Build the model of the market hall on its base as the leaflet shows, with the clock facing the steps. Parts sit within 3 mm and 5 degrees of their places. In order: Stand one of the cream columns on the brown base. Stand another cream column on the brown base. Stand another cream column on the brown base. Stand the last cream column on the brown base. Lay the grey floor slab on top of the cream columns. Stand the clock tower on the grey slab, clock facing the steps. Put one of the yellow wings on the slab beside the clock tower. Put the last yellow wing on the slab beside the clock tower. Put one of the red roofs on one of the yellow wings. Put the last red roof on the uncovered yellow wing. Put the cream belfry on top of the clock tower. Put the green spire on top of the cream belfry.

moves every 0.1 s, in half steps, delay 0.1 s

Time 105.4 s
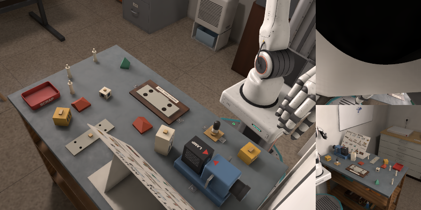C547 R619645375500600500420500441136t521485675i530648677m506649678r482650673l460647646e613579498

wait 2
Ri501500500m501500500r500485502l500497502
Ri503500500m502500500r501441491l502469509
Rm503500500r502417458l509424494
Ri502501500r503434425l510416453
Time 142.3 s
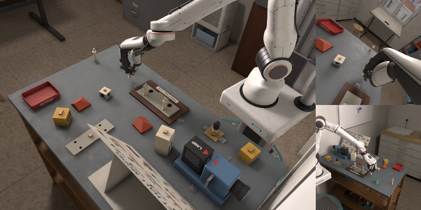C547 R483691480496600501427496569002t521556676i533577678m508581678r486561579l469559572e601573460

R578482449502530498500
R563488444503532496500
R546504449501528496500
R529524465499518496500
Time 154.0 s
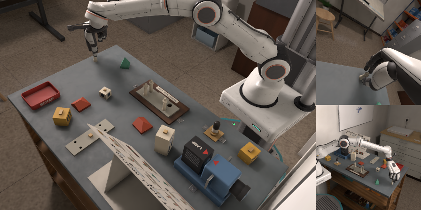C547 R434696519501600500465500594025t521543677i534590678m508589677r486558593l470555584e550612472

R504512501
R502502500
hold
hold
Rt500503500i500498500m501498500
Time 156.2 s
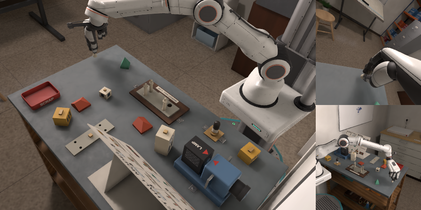C547 R434689519500600500465500594002t522554676i534576678m509580677r486558586l470557577e552610472

R559432456500502500500t500509497r499501496l500501497
R576454443500504500500t500511496i498495498m499494497r500501497l500501497
R583470438t500512496m499493497r500502498l500501498
R587484435500502498500t501513496i498494498r500502498
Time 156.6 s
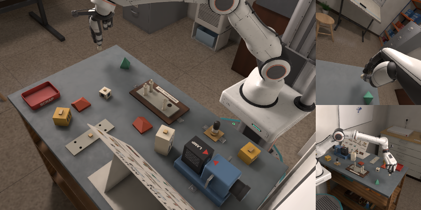C547 R445674511499600501466499594002t522554676i534576678m509580677r486559581l469558573e563595467

R587490435502504498500
R588494433r499501499
R588494433500504498500
R588494433
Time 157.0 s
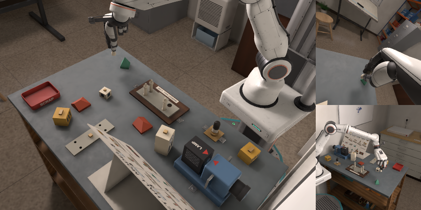C547 R463672496498600502468498595002t521555676i533576678m508580677r486560580l469559572e579582461

R588496433501504496500
R586496432
R586498432498504498500
R585498434
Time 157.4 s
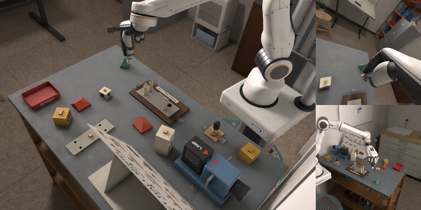C547 R481670481498600503470497595002t521555676i533576678m508580677r485561579l469559572e595575458

R585498434501502496500
R586498432501504496500
R582502432
R582508432498502498500t500512496
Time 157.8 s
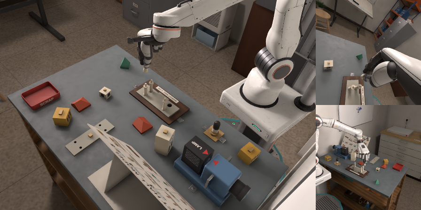C547 R499670466498600504472496596002t521555676i533576678m508580677r485561579l469559572e609572456

R582514432500502498500
R579528435501504496500
R572546440
R553566453498502498500
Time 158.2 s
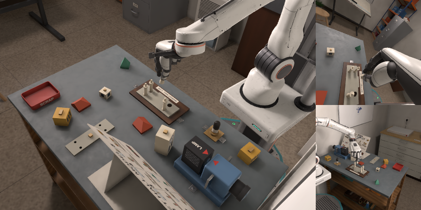C547 R516673451497600505474495596002t521555676i533576678m508580677r485561579l469559572e617570457

R537578466
R518574481
R505556493
R500530498
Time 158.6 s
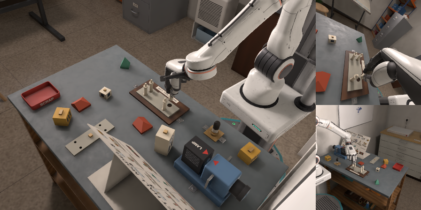C547 R524688444498600505475494597002t521555676i533576678m508580677r485561579l469559572e614571454

hold
hold
R502498502t500507498i500497499m500495498
hold
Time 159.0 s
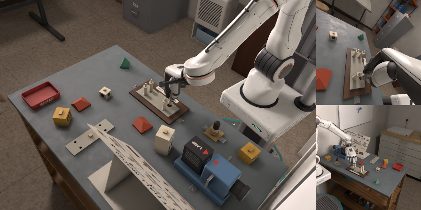C547 R524692443499600504475495597002t521555676i533576678m508580677r485561579l469559572e612571453

hold
hold
hold
Rt499509497i499496498m500493497
hold
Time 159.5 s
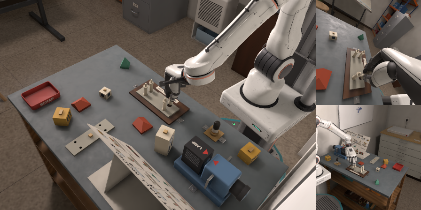C547 R525692443499600504475496597002t521554676i534576678m508580677r485561579l469559572e612571453

R498500502t500510497
hold
hold
Rt500511497m500493497
